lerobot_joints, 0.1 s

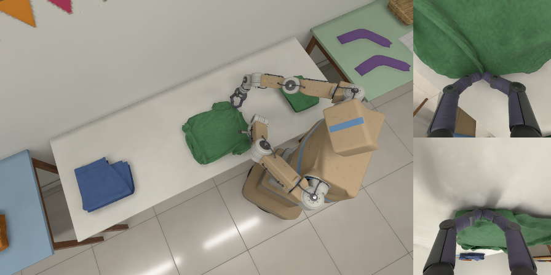R joints 77 1 -128 15 -33 45 -22, 582 -162 14, 18 42 -89, -93 38 0, 0, tips 0 -9 143, 0 7 144. L joints 88 -16 -119 61 -62 13 -74, 375 2 14, -4 -3 -100, 42 -91 1, 0, tips 0 9 143, 0 -7 143. Torso joints 497. Base. Camera 348 564 1512, 18 -28 -94, -87 -49 -2
{"right_j1.pos": 77.0, "right_j2.pos": 0.9, "right_j3.pos": -128.2, "right_j4.pos": 15.0, "right_j5.pos": -32.9, "right_j6.pos": 45.4, "right_j7.pos": -22.2, "right_grip.pos": 0, "right_thumb_x.pos": 0.0, "right_thumb_y.pos": -8.6, "right_thumb_z.pos": 143.2, "right_index_x.pos": 0.0, "right_index_y.pos": 7.4, "right_index_z.pos": 144.0, "left_j1.pos": 88.2, "left_j2.pos": -16.1, "left_j3.pos": -119.2, "left_j4.pos": 61.5, "left_j5.pos": -62.2, "left_j6.pos": 12.9, "left_j7.pos": -74.0, "left_grip.pos": 0, "left_thumb_x.pos": 0.0, "left_thumb_y.pos": 9.1, "left_thumb_z.pos": 142.6, "left_index_x.pos": 0.0, "left_index_y.pos": -7.2, "left_index_z.pos": 143.3, "t1.pos": 497.0, "forward.pos": 0.0, "left.pos": 0.0, "turn_left.pos": 0.0}

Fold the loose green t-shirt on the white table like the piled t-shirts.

{"right_j1.pos": 76.7, "right_j2.pos": 0.8, "right_j3.pos": -128.5, "right_j4.pos": 15.1, "right_j5.pos": -32.5, "right_j6.pos": 45.4, "right_j7.pos": -21.8, "right_grip.pos": 0, "right_thumb_x.pos": 0.0, "right_thumb_y.pos": 9.3, "right_thumb_z.pos": 134.0, "right_index_x.pos": 0.0, "right_index_y.pos": -20.5, "right_index_z.pos": 126.8, "left_j1.pos": 87.9, "left_j2.pos": -16.3, "left_j3.pos": -119.5, "left_j4.pos": 61.1, "left_j5.pos": -62.2, "left_j6.pos": 13.0, "left_j7.pos": -74.1, "left_grip.pos": 0, "left_thumb_x.pos": 0.0, "left_thumb_y.pos": -7.4, "left_thumb_z.pos": 134.2, "left_index_x.pos": 0.0, "left_index_y.pos": 19.3, "left_index_z.pos": 127.3, "t1.pos": 496.7, "forward.pos": -0.2, "left.pos": -0.2, "turn_left.pos": 0.0}
